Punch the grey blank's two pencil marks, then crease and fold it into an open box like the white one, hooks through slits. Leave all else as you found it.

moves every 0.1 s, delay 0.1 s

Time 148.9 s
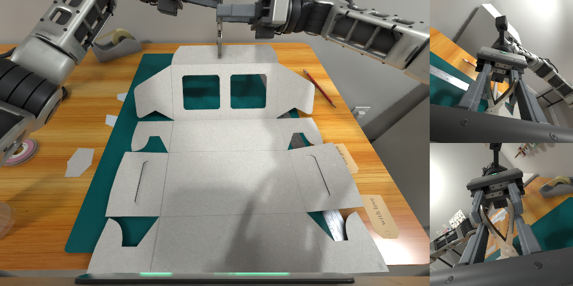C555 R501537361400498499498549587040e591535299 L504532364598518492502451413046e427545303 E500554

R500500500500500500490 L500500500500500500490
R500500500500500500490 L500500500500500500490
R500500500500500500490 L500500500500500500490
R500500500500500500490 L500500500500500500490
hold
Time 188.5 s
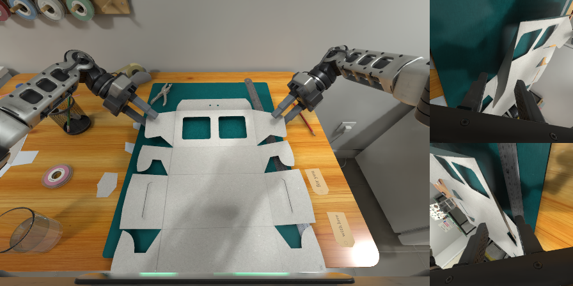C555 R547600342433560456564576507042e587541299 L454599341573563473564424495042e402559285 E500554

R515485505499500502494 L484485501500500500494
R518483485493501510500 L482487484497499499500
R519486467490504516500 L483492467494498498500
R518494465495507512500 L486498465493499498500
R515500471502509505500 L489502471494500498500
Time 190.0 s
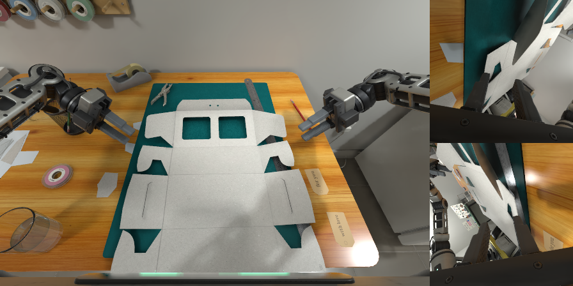C555 R557600326418545465550587496036e611541282 L444600323576557468562421505036e389560270 E500554

R487520498501500499500 L509524496
R486511498 L510515497
R486504499 L511506499
R487501500 L512501501
R487500500500500500497 L511499501500500500497
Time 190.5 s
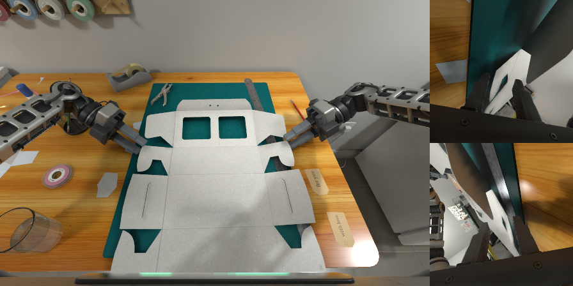C555 R550605325419546465550586497036e608543283 L450607322576557468562421505036e392563271 E500554

R491497500500500497500 L509495501500500501500
R495494500500499494489 L507493500500500502490
R497494500500500493500 L505493500500500502500
R498496500500500493488 L503494500500500502489
R499497501500500493500 L503495501500500502500
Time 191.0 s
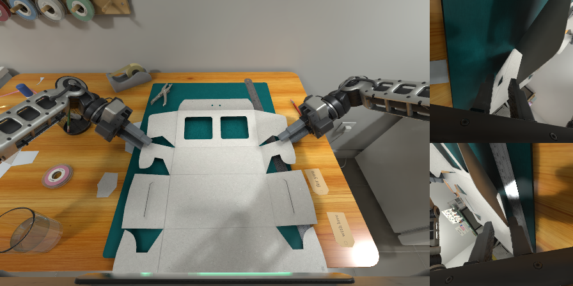C555 R547603325424554465559581497012e609540284 L453604323574559468564423505012e392563271 E500554

R499498500500500493488 L504496501500500502488
R498498500500500493500 L504495500500500502500
R498497500500500494500 L503497500500500503500
hold
hold
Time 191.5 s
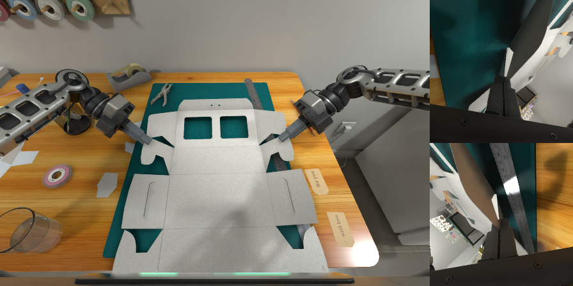C555 R546602325430562465567574498001e609536284 L455602323572562468566425505000e392562273 E500554

hold
R503500517505500501500 L504498516506500501500
R506501532509500502500 L508494530511500501524
R504501524507501502500 L508492524508500501500
R501500507 L508493508503500502500
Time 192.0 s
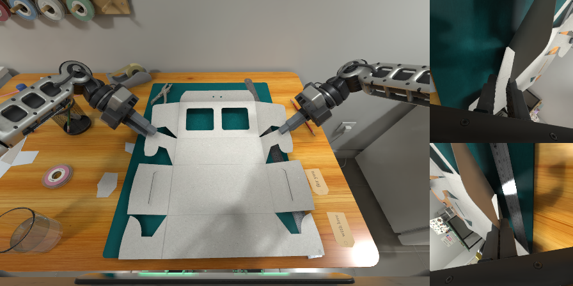C555 R548602334429564470566575505001e606537287 L458600331571565474567426498024e395561277 E500554

L518489500502498511500
L529485500502497520500
L533487501502497523500
L533493501503497524500
L532501501503497524500
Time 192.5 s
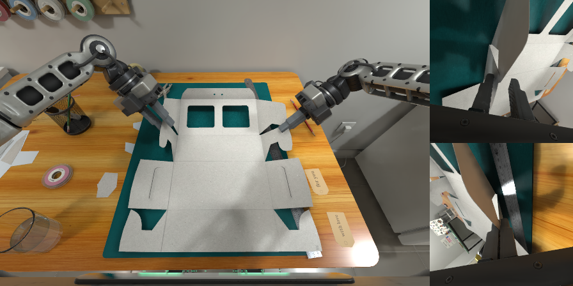C555 R548602334429564471566575505001e607537287 L472594332546586480588453499024e401555287 E500554

L532507501503497524500
L530514501503497524500
L527519502502498524500
L522525502500499524500
L517526502500499522500
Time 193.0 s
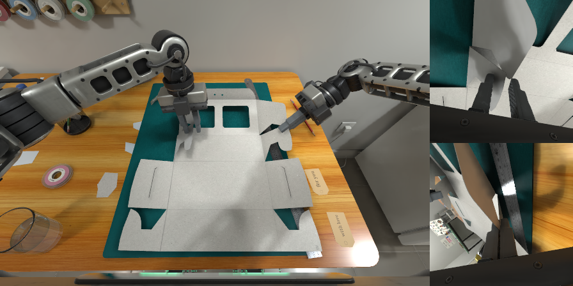C555 R548602334429564471566575505001e607537287 L487603332503599484600497501024e425552301 E500554

L510516501500499514500
L502504500
L493496499
L487490499500500498500
L484484499500501490500
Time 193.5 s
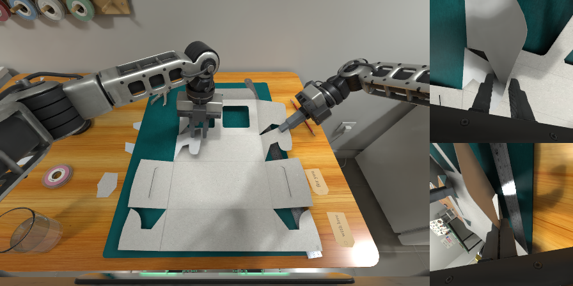C555 R548602334429564471566575505001e607537287 L487605332492598484600509502024e430551302 E500554

R500500500 L480479499500501481500
L475481498500501477500
L472485498499501477500
L470491499498502477500
L469496499497503477500
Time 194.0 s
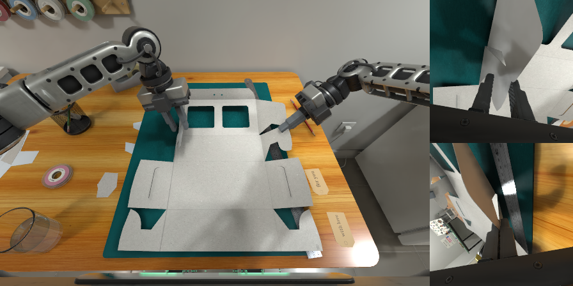C555 R548602334429564471566575505001e606537287 L473596332531594483595469500024e405553291 E500554

L469503499496503477500
L470509500497503477500
L474513501497503477500
L480513500498503479476
L490507500499502487500
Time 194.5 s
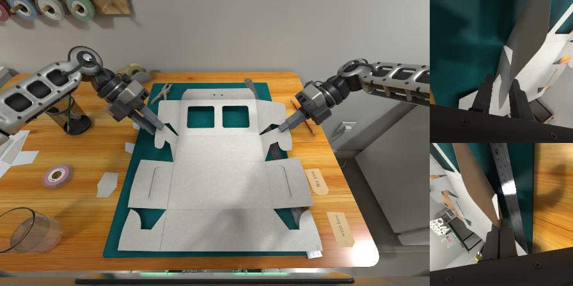C555 R548602334429564471566575504001e607537287 L459600332565572476573432498023e395559278 E500554

L499500500
L503498500
hold
hold
R497497500499501499523
